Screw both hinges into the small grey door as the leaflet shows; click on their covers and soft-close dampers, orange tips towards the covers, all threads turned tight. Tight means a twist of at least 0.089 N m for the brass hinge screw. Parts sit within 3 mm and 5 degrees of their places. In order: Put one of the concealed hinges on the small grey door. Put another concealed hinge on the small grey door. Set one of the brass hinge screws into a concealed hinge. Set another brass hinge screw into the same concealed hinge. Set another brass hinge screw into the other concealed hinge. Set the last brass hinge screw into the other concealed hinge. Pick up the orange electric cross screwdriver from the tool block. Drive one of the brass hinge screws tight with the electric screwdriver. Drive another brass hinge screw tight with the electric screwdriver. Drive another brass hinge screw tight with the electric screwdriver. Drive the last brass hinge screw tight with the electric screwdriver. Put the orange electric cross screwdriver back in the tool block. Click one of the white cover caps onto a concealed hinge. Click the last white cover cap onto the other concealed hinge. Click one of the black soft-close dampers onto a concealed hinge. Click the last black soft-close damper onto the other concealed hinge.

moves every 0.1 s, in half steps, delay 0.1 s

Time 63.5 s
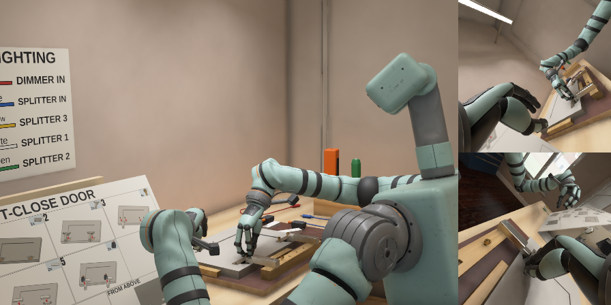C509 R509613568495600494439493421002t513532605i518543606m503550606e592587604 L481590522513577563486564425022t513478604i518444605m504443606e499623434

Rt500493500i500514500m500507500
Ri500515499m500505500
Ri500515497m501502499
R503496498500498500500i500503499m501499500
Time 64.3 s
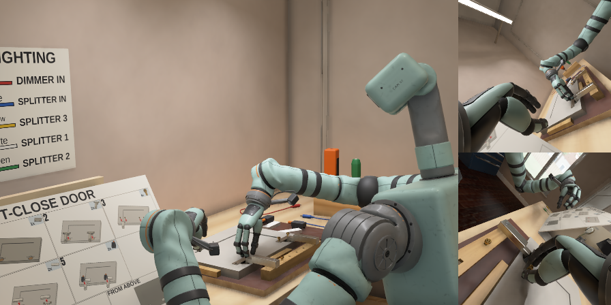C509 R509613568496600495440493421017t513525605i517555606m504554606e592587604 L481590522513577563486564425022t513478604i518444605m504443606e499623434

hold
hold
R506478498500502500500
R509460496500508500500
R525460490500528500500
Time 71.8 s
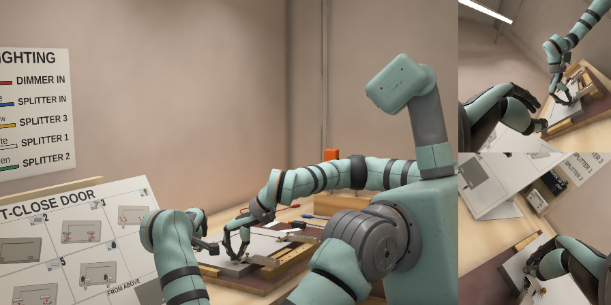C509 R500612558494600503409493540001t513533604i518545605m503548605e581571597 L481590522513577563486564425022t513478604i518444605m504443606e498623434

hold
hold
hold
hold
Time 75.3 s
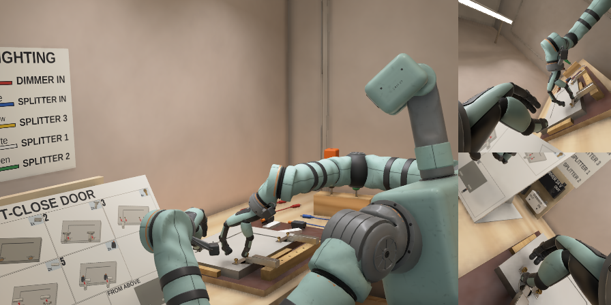C509 R501606559494600503409493540038t512515605i518565605m503565605e582567598 L481590522513577563486564425022t513478604i518444605m504443606e498623434

R541440555499504498500i500513500
R557452578498506497500t500492500
R564462592498506497500
R568466597499506496500
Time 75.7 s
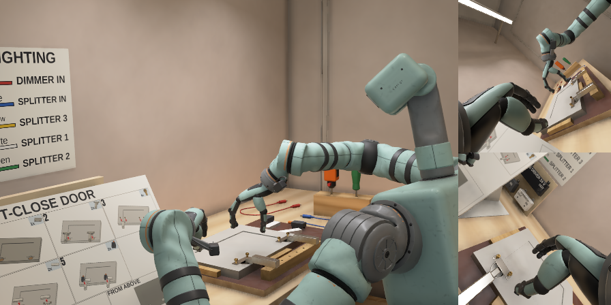C509 R510596572494600502410494543063t513502604i518577605m503577605e591562605 L481590522513576563486564425022t513478604i518444605m504443606e499623434

R568466597499506496500
R567466595499506496500
R568466594499506496500
R568468594498508497500
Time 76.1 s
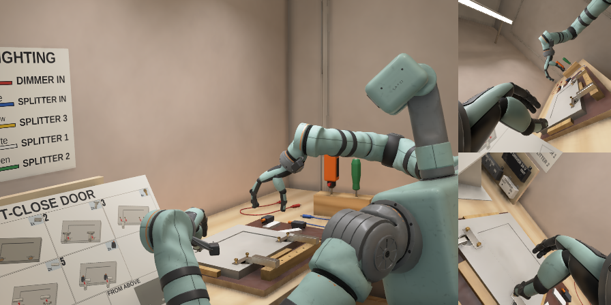C509 R526588595497600501412497547064t513501604i518578605m503577605e615559616 L481590522513576563486564425022t513478604i518444605m504443606e499623434

R564470587
R556472580500506497500
R549474570500506497500
R544478559500504497500
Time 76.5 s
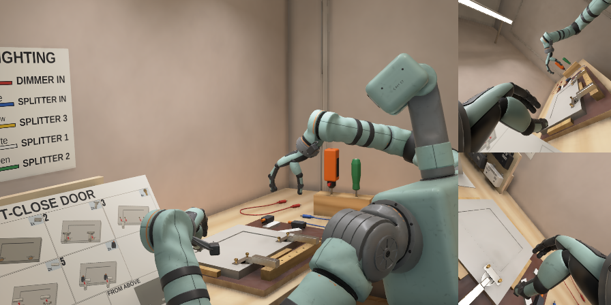C509 R539583613498600500414498551064t513501604i518578605m503577605e630557618 L482590522513577563486564425022t513478604i518444605m504443606e499623434

R536482548500504497500
R530484540499504498500
R523486533
R518490522
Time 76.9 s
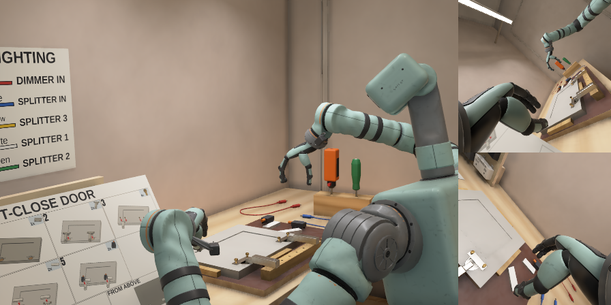C509 R545580622499600500415500553064t513501604i518578605m503577605e636557619 L481590522513577563486564425022t513478604i518444605m504443606e499623434

R510494510
hold
hold
B500499501
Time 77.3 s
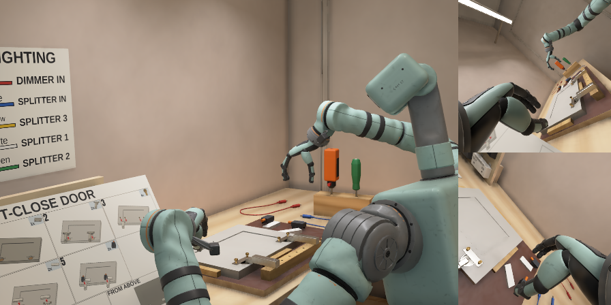C509 R546579624500600500415500553064t513501604i518578605m503577605e638557619 L482590522513577563486564425022t513478604i518444605m504443606e499623434

B502491510
B505477525
B509463538
B511455546
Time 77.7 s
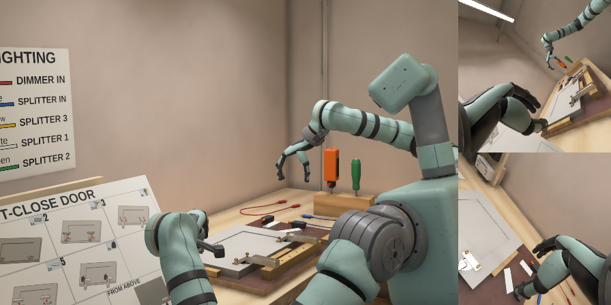C509 R542579625500600500413500548064t513501604i518578605m503577605e636557623 L483591519510576564490565424022t513478604i518444605m504443606e503623434

B511454547
B509462540
B506475526
hold
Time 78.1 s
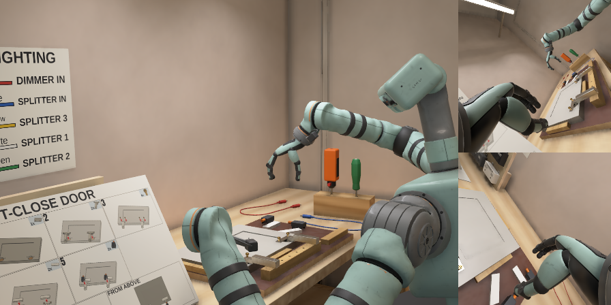C509 R536580634499600499407500536064t513501604i518578605m503577605e626557644 L492590522500577564499564423022t513478604i518444605m504443606e524623437

hold
hold
hold
hold
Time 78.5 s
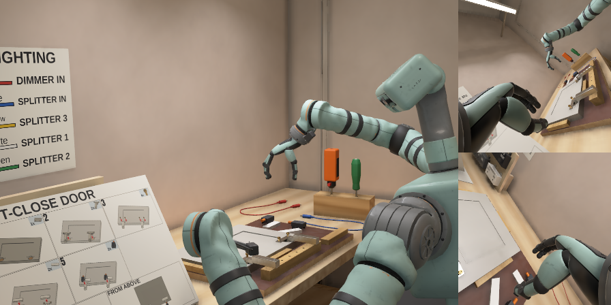C509 R535579632500600500407500536064t513501604i518578605m503577605e626557644 L491590519501576565500565424022t513478604i518444605m504443606e524623437

hold
hold
hold
hold
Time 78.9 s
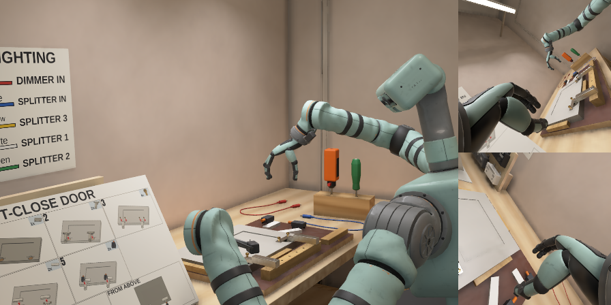C509 R535579633500600500407500536064t513501604i518578605m503577605e626557644 L491590520501577564500564423022t513478604i518444605m504443606e524623437

hold
R514492512
R524484527
R535476539
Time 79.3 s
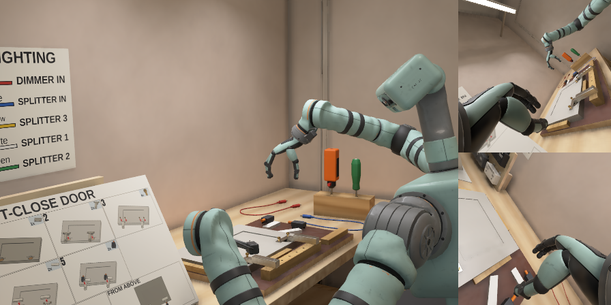C509 R538578635500600500407500536064t513501604i518578605m503577605e629556644 L491590520501577564500564423022t513478604i518444605m504443606e524623437

R546470551
R555464564
R563460576500502500500
R566458581
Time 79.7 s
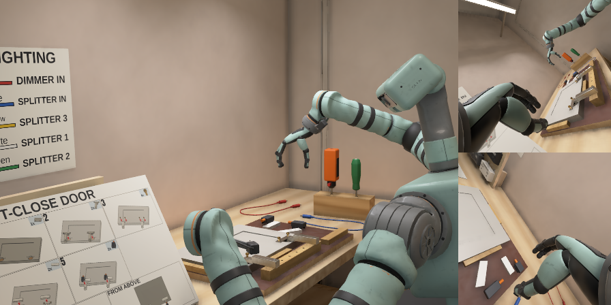C509 R547572647499600500407499536064t513501604i518578605m503577605e637555645 L491590520501577564500564423022t513478604i518444605m504443606e524623437

R566456581
R569460581
R568464579502502499500
R563474576
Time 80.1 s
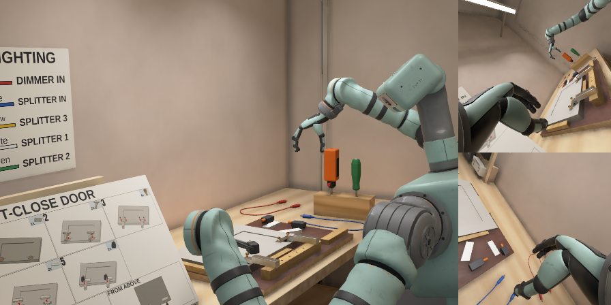C509 R564563667499600500407499537064t513501604i518578605m503577605e649553643 L491590520501577564500564423022t513478604i518444605m504443606e524623437

R558484569
R552492561
R545496554
R537500542
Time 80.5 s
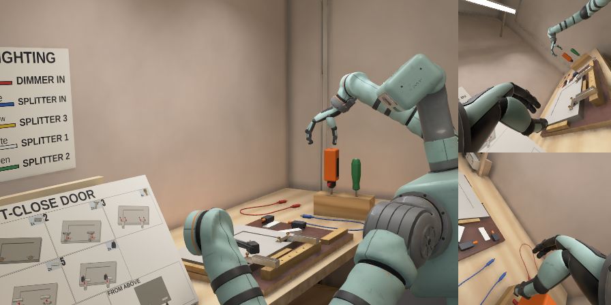C509 R575561682499600500407500537064t513501604i518578605m503577605e653553643 L491590520501577564500564423022t513478604i518444605m504443606e524623437

R530506533
R518514519
R507516507
hold
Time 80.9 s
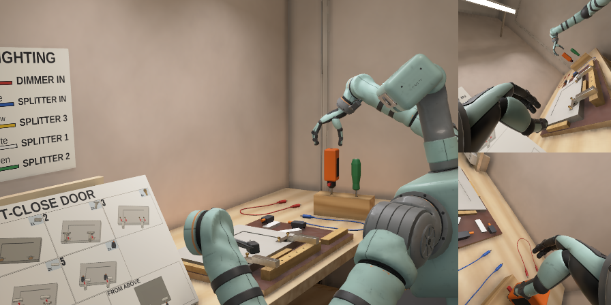C509 R579564687500600500407500537064t513501604i518578605m503577605e655554643 L491590520501577564500564423022t513478604i518444605m504443606e524623437

R503500498
hold
hold
R504486509
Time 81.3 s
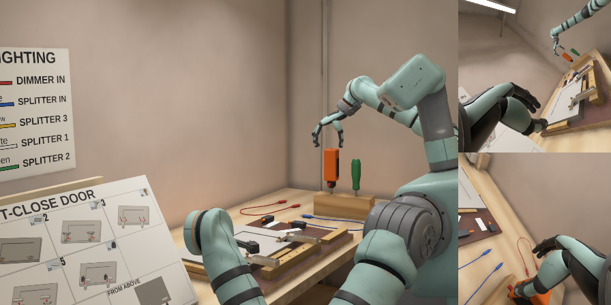C509 R579564687500600500407500537064t513501604i518578605m503577605e655554643 L491590520501577564500564423022t513478604i518444605m504443606e524623437

R509478523
R515482539
R519492552
R519498552
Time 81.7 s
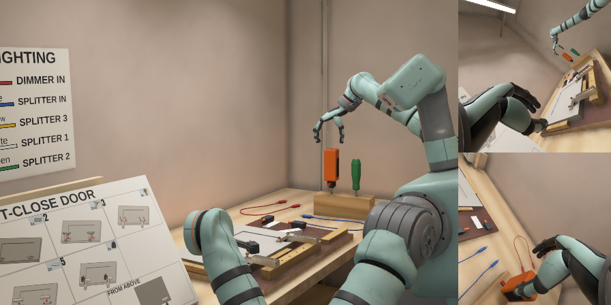C509 R582562695500600500407500537064t513501604i518578605m503577605e649553644 L491590520501577564500564423022t513478604i518444605m504443606e524623437

R517504545
R512510528
R506514513
R505508504
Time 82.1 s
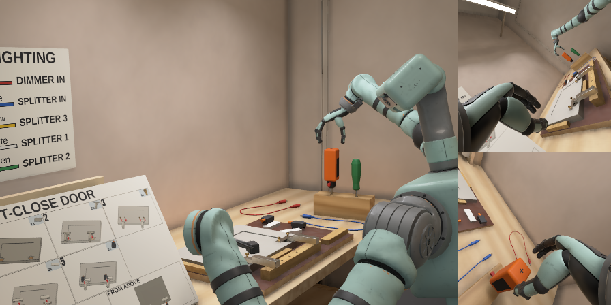C509 R584564703500600500407500537064t513501604i518578605m503577605e645554644 L491590520501577564500564423022t513478604i518444605m504443606e524623437

hold
hold
hold
hold
R501510494500508500500
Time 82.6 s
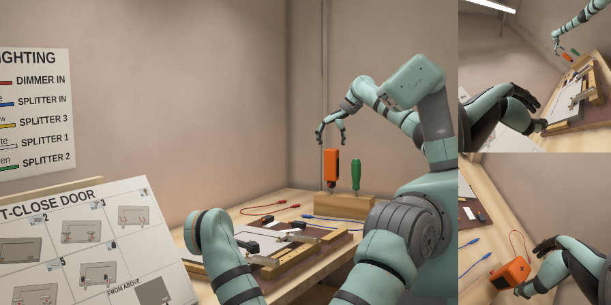C509 R585565703500600500407500537064t513501604i518578605m503577605e646554644 L491590520501577564500564423022t513478604i518444605m504443606e524623437

R501526494500516500500
R502538496500516500500
R502544496500514500500
R502542496
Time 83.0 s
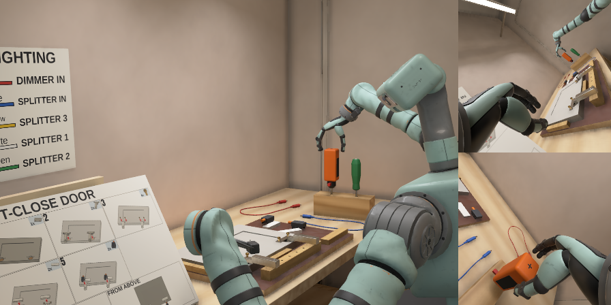C509 R585573702500600500412500548064t513501604i518578605m503577605e652557644 L491590520501577564500564423022t513478604i518444605m504443606e524623437

R502534496498504501500
R500526497
R502518499500500500500
R503508498
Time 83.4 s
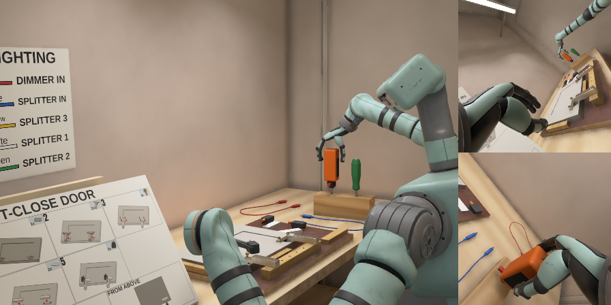C509 R585579702500600500413500549064t513501604i518578605m503577605e655559644 L491590520501577564500564423022t513478604i518444605m504443606e524623437

hold
R500496497
hold
hold
hold
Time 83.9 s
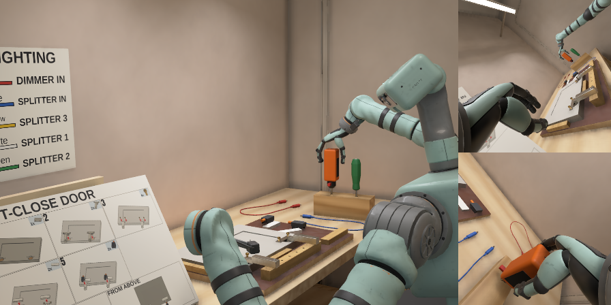C509 R585580702500600500413500549064t513501604i518578605m503577605e655560644 L491590520501577564500564423022t513478604i518444605m504443606e524623437

Rt500506500i500495500m500495500
hold
Rm500495500
Rt500505500i500495500m500495500
Rt500505500i500495500m500495500
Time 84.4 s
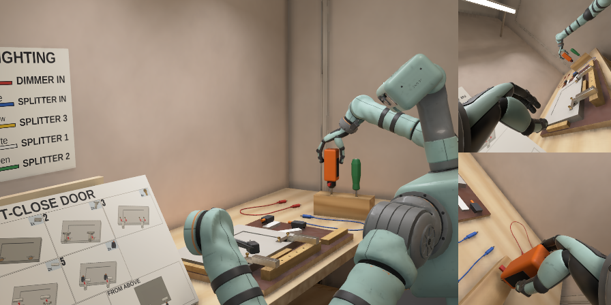C509 R585580702500600500413500549053t513507604i518573605m503572605e655560644 L491590520501577564500564423022t513478604i518444605m504443606e524623437

Ri500495500m500495500
Rt500504500i500495500m500495500
Rt500504500i500495500m500495500
Rt500504500i500495500m500495500
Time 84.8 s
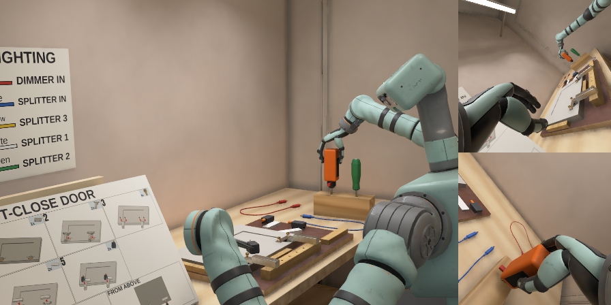C509 R585580702500600500413500549042t513512604i518566605m503566605e655560644 L491590520501577564500564423022t513478604i518444605m504443606e524623437

Rt500499500i500495500m501500500
Rt500501500i500499500m500499500
Rt501515498i500492499m500496499
Rt502529493i499485496m500491497
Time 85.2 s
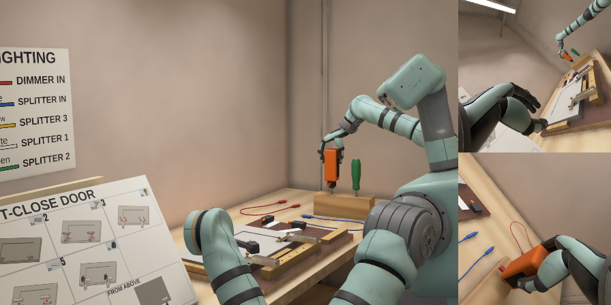C509 R585580702500600500413500549039t513512605i518563606m503564605e655559644 L491590520501577564500564423022t513478604i518444605m504443606e524623437

Rt503536488i499478493m500488496
Rt503534489
Rt503535488i500476493m501486496
hold
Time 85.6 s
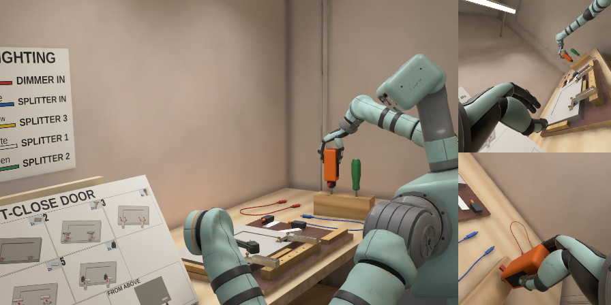C509 R585580702500600500413500549036t513515605i517563605m503563605e655560644 L491590520501577564500564423022t513478604i518444605m504443606e524623437

hold
hold
R500484497
R500470497
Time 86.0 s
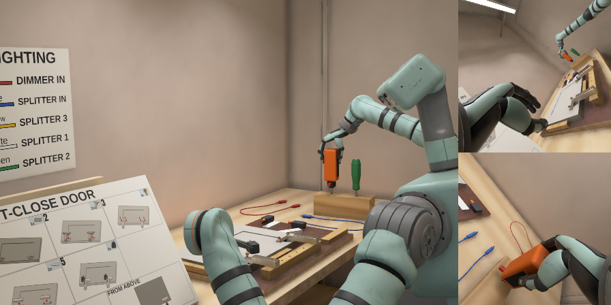C509 R585580702500600500413500549036t512514605i519562605m504563605e655559644 L491590520501577564500564423022t513478604i518444605m504443606e524623437

R503452498
R502434496
R499420491
R492418481
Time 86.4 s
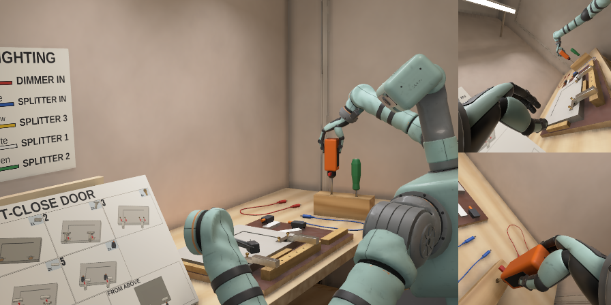C509 R585567702500600500413500549036t512514605i519562605m504563605e650555644 L491590520500577564500564423022t513478604i518444605m504443606e524623437

R474436450
R457462418t505536487i498478493e510484493
R449480399500498500500
R445490390
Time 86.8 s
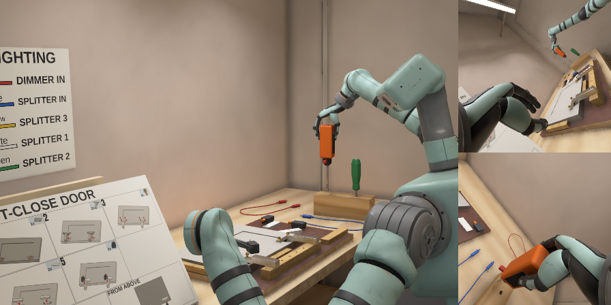C509 R576558687500600500413500549036t513514605i517562605m504563605e650551643 L491590520501577564500564423022t513478604i518444605m504443606e524623437

R445498387498496501500
R446500389498494501500
R446500389498492501500
R445500387
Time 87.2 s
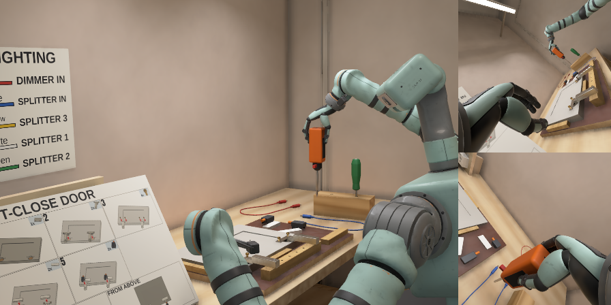C509 R565559666500600501411500547036t514514605i517562605m504563605e650551643 L491590520501577564500564423022t513478604i518444605m504443606e524623437

R448500387498494501500
R448500387498492501500
R446500389497494500500
R448498390497494500500
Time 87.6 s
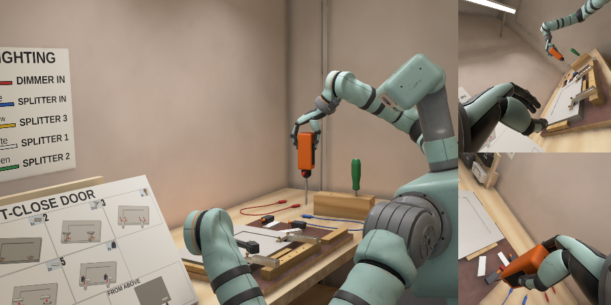C509 R553559642500600500409500543036t514514605i517562605m504563605e642549643 L491590520501577564500564423022t513478604i518444605m504443606e524623437

R452498397498494501500
R456498406t502535487i500477493
R463498419498496501500
R471500430
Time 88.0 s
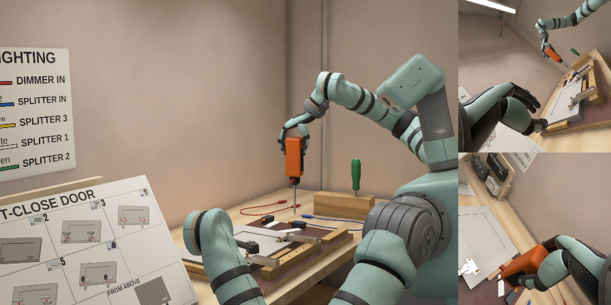C509 R542560620500600500408500540036t514514605i518562605m504563605e628545641 L491590520501577564500564423022t513478604i518444605m504443606e524623437

R477508446498496501500
R484516460
R492520479
R501520494
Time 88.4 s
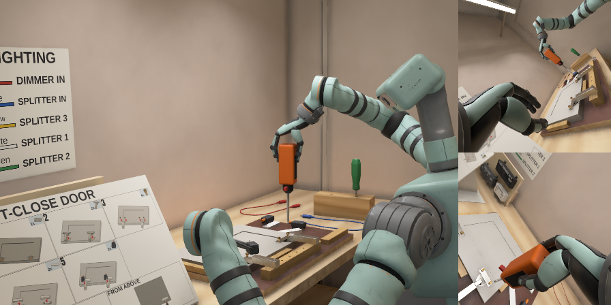C509 R537564609500600499407500538036t514514605i518562605m504563605e618544639 L491590520501577564500564423022t513478604i518444605m504443606e524623437

R504510499
hold
hold
hold
R503498500
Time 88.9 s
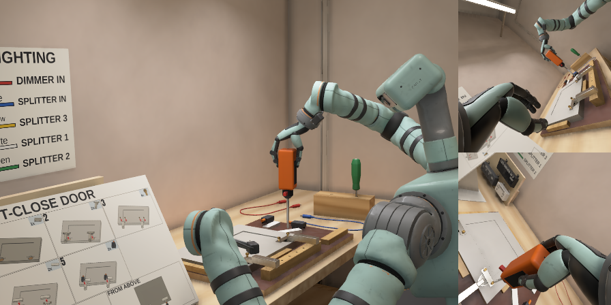C509 R537566609500600499407500538036t513514605i518562605m504563605e619545639 L491590520501577564500564423022t513478604i518444605m504443606e524623437

R504504502
R504506502
R503508500
R502508499
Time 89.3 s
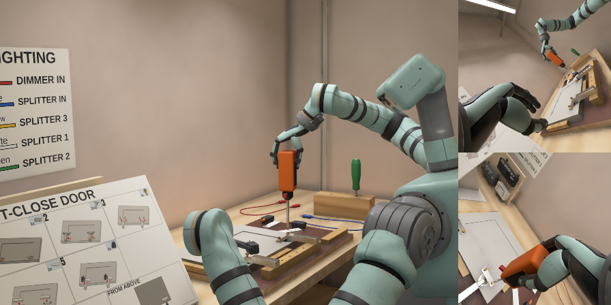C509 R537568609500600499407500538036t513514605i518562605m504563605e619546640 L491590520501577564500564423022t513478604i518444605m504443606e524623437

R503508498
R504506499
R503508500
hold
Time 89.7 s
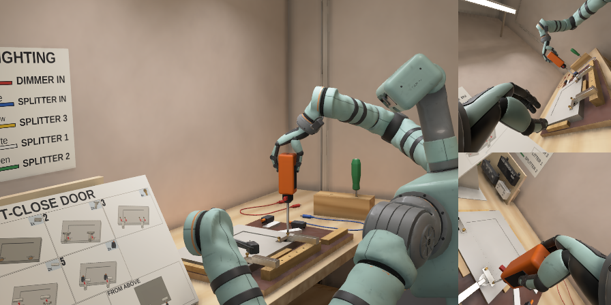C509 R537569609499600499407500538036t513514604i518562605m504563605e619547640 L491590520501577564500564423022t513478604i518444605m504443606e524623437

hold
hold
hold
R503508500
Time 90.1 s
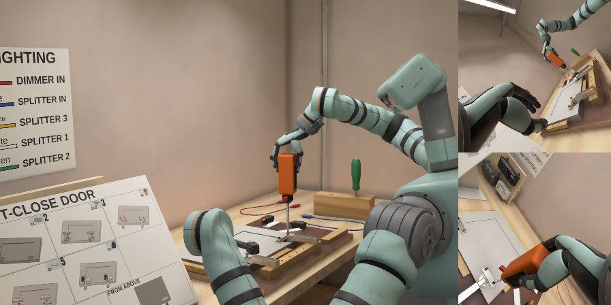C509 R537570609499600499407500538036t513514604i518562605m504563605e619547640 L491590520501577564500564423022t513478604i518444605m504443606e524623437

hold
hold
hold
hold
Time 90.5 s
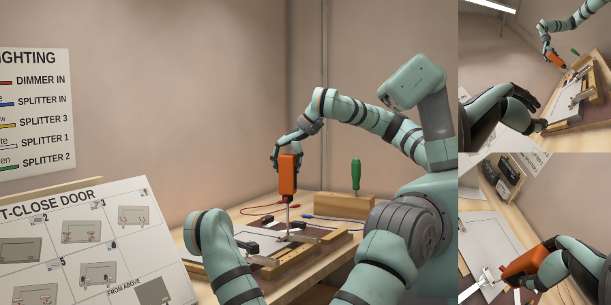C509 R537570609499600499407500538036t513514604i518562605m504563605e619547640 L491590520501577564500564423022t513478604i518444605m504443606e524623437

hold
R503506500
hold
R503508500
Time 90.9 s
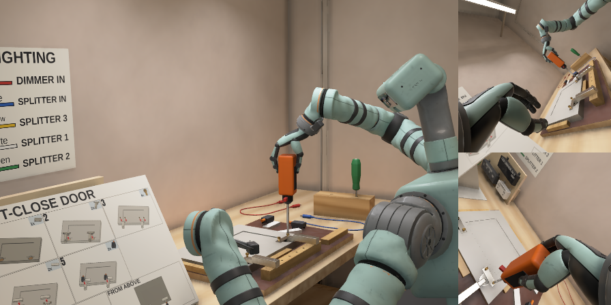C509 R537570609499600499407500538036t513514604i518562605m504563605e619547640 L491590520501577564500564423022t513478604i518444605m504443606e524623437

hold
hold
hold
hold
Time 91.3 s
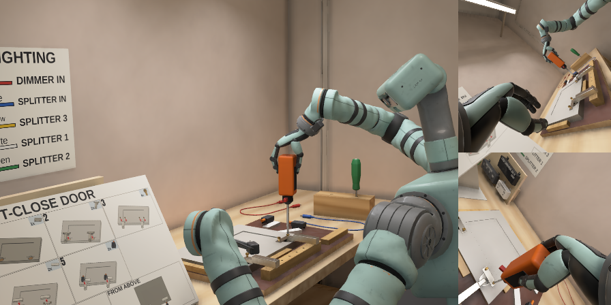C509 R537570609499600499407500538036t513514604i518562605m504563605e619547640 L491590520501577564500564423022t513478604i518444605m504443606e524623437

R503508500
R504508499500502500500
hold
hold
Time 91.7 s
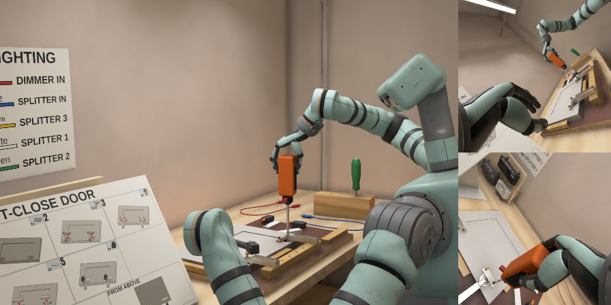C509 R537571609499600499408499538036t513514604i518562605m504563605e619547640 L491590520501577564500564423022t513478604i518444605m504443606e524623437

hold
R501508502
hold
hold
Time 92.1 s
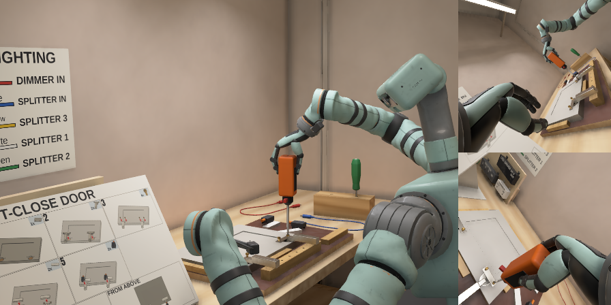C509 R537571609499600499408499539036t513514604i518562605m504563605e619548640 L491590520501577564500564423022t513478604i518444605m504443606e524623437

hold
R503508500
hold
R504508502500502500500
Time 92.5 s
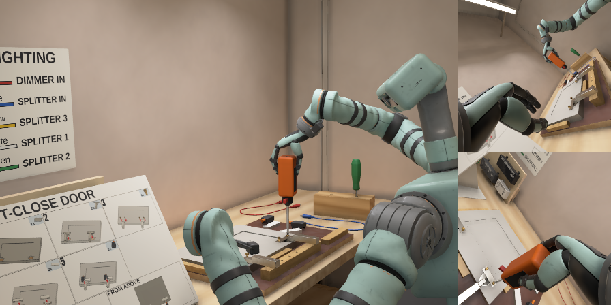C509 R537571609499600499408499539036t513514604i518562605m504563605e619548640 L491590520501577564500564423022t513478604i518444605m504443606e524623437

hold
hold
R503506500
hold
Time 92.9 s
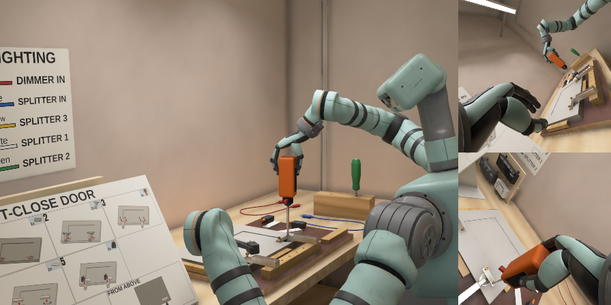C509 R537571609499600499408499539036t510514604i518562605m504563605e619548640 L491590520501577564500564423022t513478604i518444605m504443606e524623437

hold
R503508500499502498500t510535488m499486496
hold
Rt518535488i498481494m498484496
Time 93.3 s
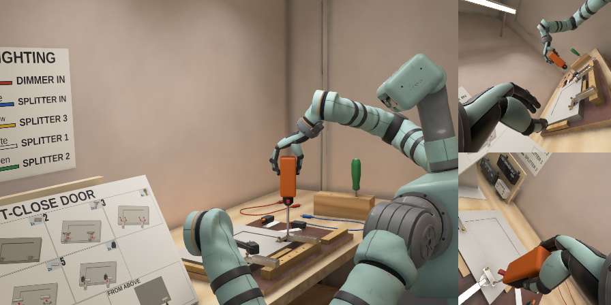C509 R537572608499600499408499539035t501515603i519560605m505565605e619548640 L491590520501576564500564424022t513478604i518444605m504443606e524623437

R503508505t521536488
Rt525536488m498483495
hold
R501496502500500500500t526537487
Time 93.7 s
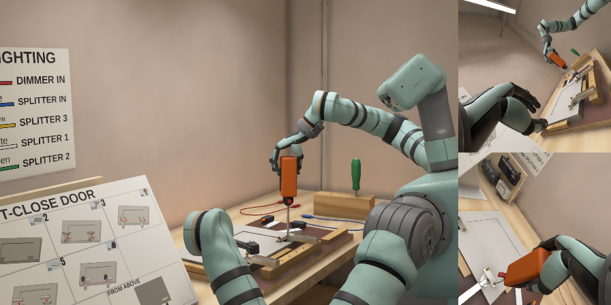C509 R537572608499600499407499538034t499515603i520559605m506565605e619548640 L491590520501576564500564424022t513478604i518444605m504443606e524623437

R503496500t527537486i497482494
hold
R503498500
hold
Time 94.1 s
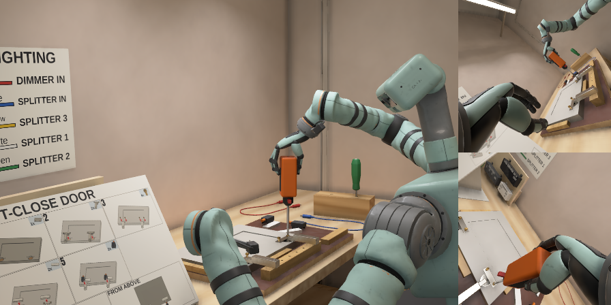C509 R537571608498600499406499535035t502514603i519559605m506565605e619548641 L491590520501577564500564423022t513478604i518444605m504443606e524623437

R503498500500504500500t525535487i498482494m497485496
R503498500500494500500t522527493i498487496m497488497
R503498500500480500500t520521496i498491498m497490498
R503498500500474500500t518517498i498493499m498492499
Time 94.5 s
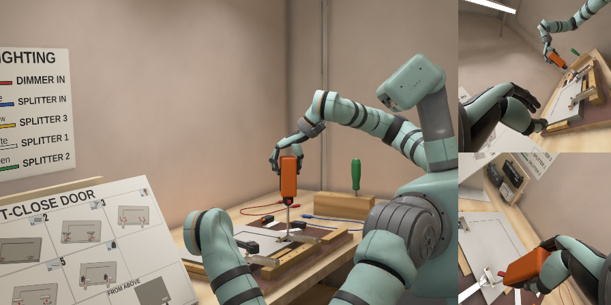C509 R537571608498600499405499532036t503514603i519560605m504565605e620549641 L491590520501577564500564423022t513478604i518444605m504443606e524623437

R503498500500472500500t515515498i498495499m499493499
R503498500500472500500t512513499i499495499m500494499
R503498500500470500500t509511499i499496499m500495499
R503500498500470500500t507510499
